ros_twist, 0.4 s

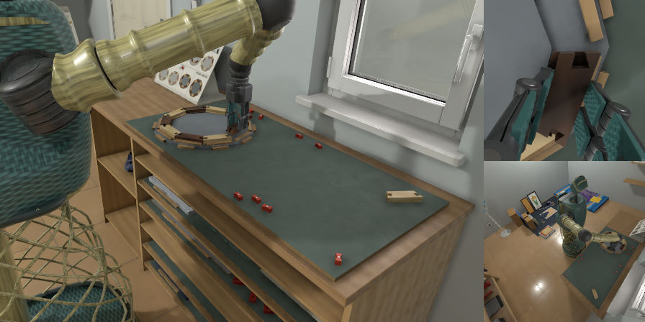R 716 17 75, 0 0 -100, 40 -91 0, 33. Base. Camera -25 -1106 625, 50 73 -46, 84 -54 5

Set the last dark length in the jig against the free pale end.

twist: {linear: {x: -0.004, y: -0.001, z: -0.048}, angular: {x: 0.00, y: 0.00, z: 0.01}}
gripper: {position: 0.024}
cmd_vel: {linear: {x: 0.000, y: 0.000}, angular: {z: 0.000}}
